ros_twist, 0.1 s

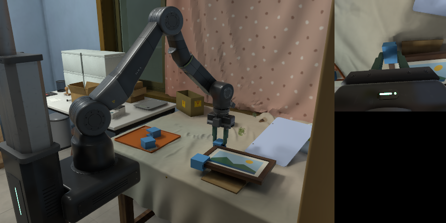R 544 -252 77, 0 0 -100, 1 -100 0, 39. Base. Camera -461 -758 572, 74 59 -31, 62 -79 -2

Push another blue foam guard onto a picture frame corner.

twist: {linear: {x: -0.034, y: 0.013, z: -0.004}, angular: {x: 0.00, y: 0.00, z: 0.00}}
gripper: {position: 0.036}
cmd_vel: {linear: {x: 0.000, y: 0.000}, angular: {z: 0.00}}
